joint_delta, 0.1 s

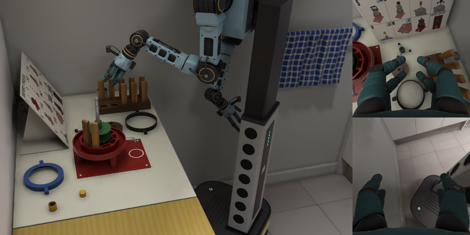R joints 16 -6 -126 22 -103 63 118, 45 -189 699, -51 -47 -72, -56 82 -13, 112, tips 19 -66 131, 19 66 131, -19 66 131, -19 -66 131. L joints -8 -8 9 121 -17 -78 107, 457 326 1038, 49 28 -82, 51 -86 1, 22, tips 19 19 131, 19 -19 131, -19 -19 131, -19 19 131. Torso joints 920. Base. Camera -548 1636 1857, 40 -76 -52, -88 -48 3

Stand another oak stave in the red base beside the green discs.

R497497501493501500496500r500500500 L530469384405350504685501t500500500i500500500m500500500r500500500 B500500500
